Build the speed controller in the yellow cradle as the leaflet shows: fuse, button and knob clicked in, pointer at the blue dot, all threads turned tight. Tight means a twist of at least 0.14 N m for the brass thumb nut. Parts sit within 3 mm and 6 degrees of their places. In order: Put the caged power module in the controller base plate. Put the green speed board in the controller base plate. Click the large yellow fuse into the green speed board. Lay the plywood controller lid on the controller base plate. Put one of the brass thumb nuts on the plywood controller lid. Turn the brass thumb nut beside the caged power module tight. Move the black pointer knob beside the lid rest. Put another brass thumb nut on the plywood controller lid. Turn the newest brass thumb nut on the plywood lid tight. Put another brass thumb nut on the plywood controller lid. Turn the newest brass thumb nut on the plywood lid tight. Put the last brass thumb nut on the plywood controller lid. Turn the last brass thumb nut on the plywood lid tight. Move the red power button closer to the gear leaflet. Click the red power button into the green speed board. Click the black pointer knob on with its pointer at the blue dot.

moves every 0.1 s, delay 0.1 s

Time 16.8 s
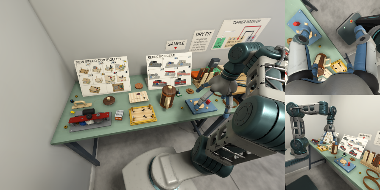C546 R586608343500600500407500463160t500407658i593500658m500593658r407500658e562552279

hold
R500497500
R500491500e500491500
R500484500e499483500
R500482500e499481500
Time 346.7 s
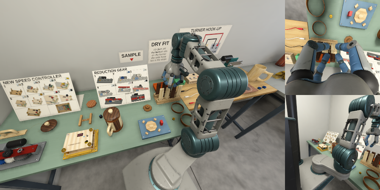C546 R542612384500600500408500540032t500474658i525500657m500525658r475500658e554554313

B512499466
B510499471
B508499476
B505499483
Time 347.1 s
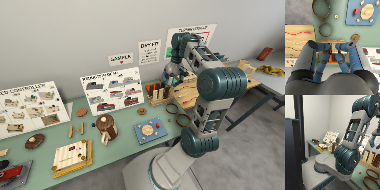C546 R541612384500600500408500540032t500474658i525500657m500525658r475500658e554554313

R499499500 B503499490
hold
R499500500
hold
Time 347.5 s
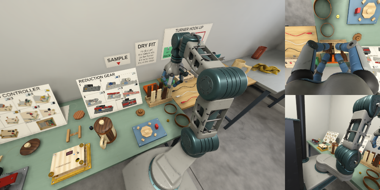C546 R541612384500600500408500540032t500474658i525500657m500525658r475500658e554554313

hold
hold
R500502493500498500500 B500500500
R501505487500494500500
R501508482500488500500
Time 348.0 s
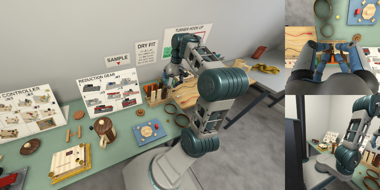C546 R541613382500600500408500538032t500474658i525500657m500525658r475500658e555554312

R501511481500481500500
R501515481500474500500
R501518480500469500500
R501520480500467500500
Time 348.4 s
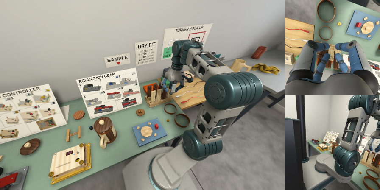C546 R542618374500600500400500508032t500474658i525500657m500525658r475500658e557553305

R501522480500467500500
R501524480500466500500
R502526480500466500500
R501529479500466500500
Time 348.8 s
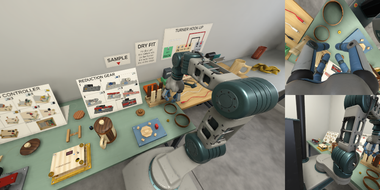C546 R542628365500600500409500459032t500474658i525500657m500525658r475500658e559552297

R501534478500467500500
R501540477500470500500
R502544477500474500500
R502541480500484501500
